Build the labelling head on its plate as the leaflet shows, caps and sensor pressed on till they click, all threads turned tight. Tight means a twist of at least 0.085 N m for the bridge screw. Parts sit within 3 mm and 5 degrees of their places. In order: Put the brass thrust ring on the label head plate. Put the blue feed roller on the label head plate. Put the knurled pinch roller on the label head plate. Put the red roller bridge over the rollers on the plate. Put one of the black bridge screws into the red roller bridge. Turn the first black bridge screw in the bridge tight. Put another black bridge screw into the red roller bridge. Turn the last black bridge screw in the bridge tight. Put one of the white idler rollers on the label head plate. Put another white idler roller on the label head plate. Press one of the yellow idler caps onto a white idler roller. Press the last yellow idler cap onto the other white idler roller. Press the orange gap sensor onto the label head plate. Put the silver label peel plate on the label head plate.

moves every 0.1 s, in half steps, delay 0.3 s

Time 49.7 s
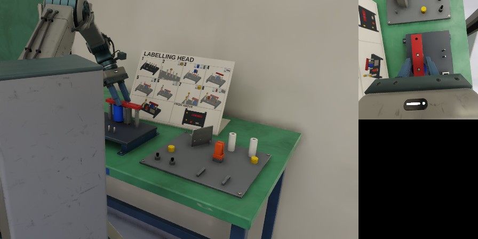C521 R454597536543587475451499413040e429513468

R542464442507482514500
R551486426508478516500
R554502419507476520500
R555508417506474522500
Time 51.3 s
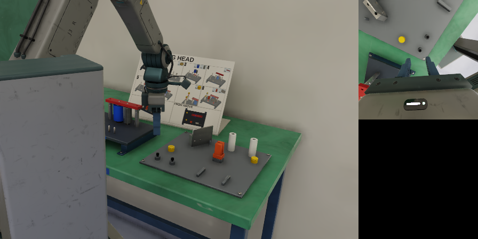C521 R488603483502600500506500400040e457484425

hold
R500500500
R500502500500500500488
R500514500
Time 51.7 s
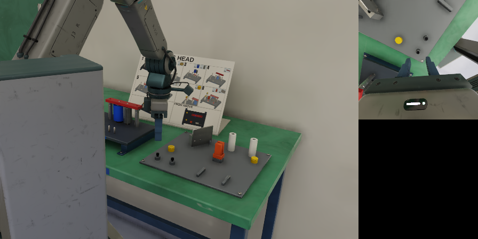C521 R488606482500600500508500400040e459486425

R502528501
R502544501e525518519
R500554500e527522522
R500550500
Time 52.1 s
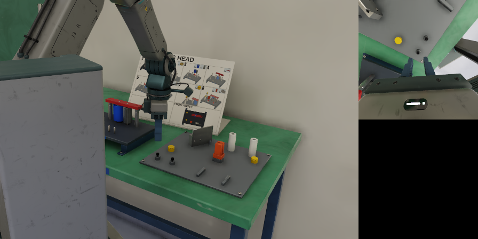C521 R488607482500600500508500400028e460486426

R500542500
R500528500
R500518500
R500508500
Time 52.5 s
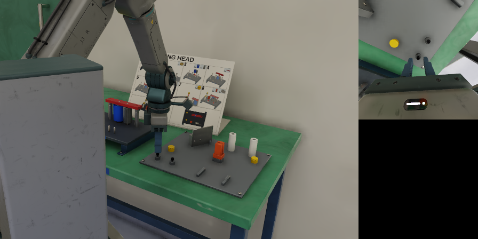C521 R488619482500600499508499400028e466491431

hold
hold
R500498500500500500472
hold
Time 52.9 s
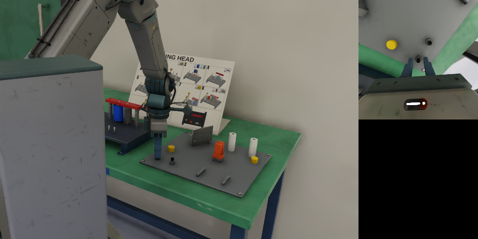C521 R488621482500600499508499400028e466492432

R500500500
hold
R500498500500498500500
R500482500500496500500
R499462502500490500500
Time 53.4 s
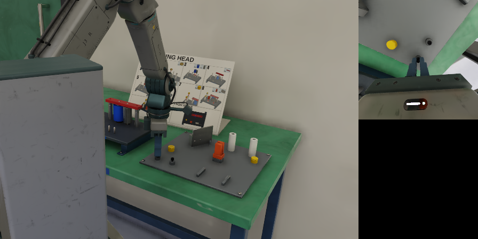C521 R488621482500600499508499400008e466492432

R495438513500476500500
R487424525500460500500
R480420543500448500500
R471424557500440500500
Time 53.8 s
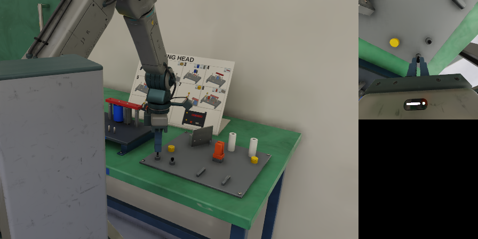C521 R488614483500600500517500401008e464489429

R466434570498436499500
R463442578498434499500
R459450582499432502500
R460458585501432503500
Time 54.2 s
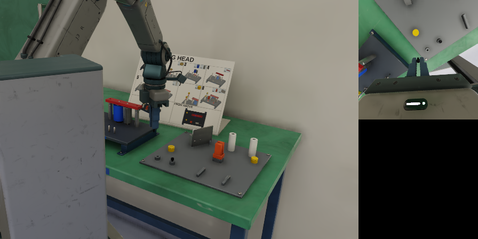C521 R483599493500600500550500414008e461487426

R457466586500436500500
R456474588500440500500
R458486584500446500500
R467496573502456501500
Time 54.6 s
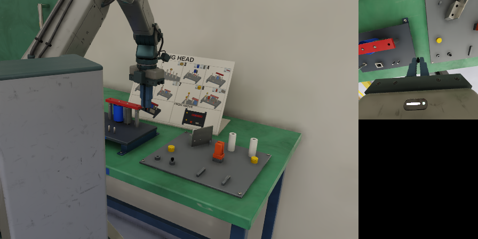C521 R475589510499600499585500448008e462490431

R478508547502470501500e511532535
R487516525502484501500e516524520
R496516509500494500500e516516509
R498510504e512510503
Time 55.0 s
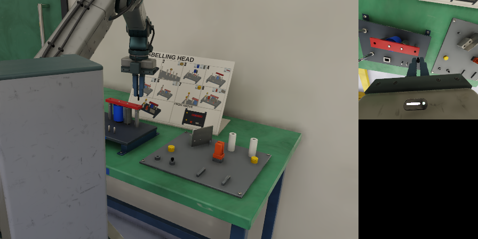C521 R467587527500600499598500482008e464497443

Re507504499
hold
R501500498
hold
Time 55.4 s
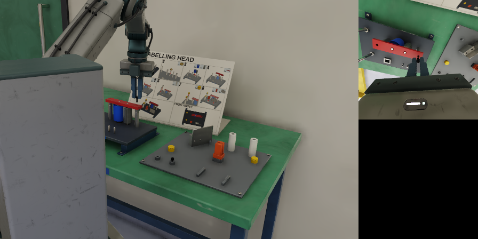C521 R466590529499600499599500487008e467502446

R500502500
R500508500
R500516500
R500516500
R500512500
R500510500
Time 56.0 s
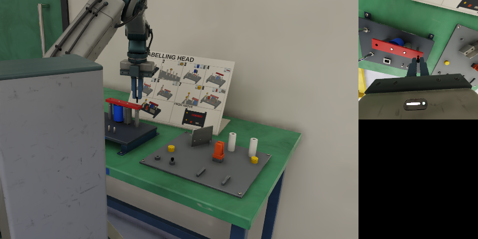C521 R466591529500600499599500487008e467502446

R500510500
R500506500
hold
hold
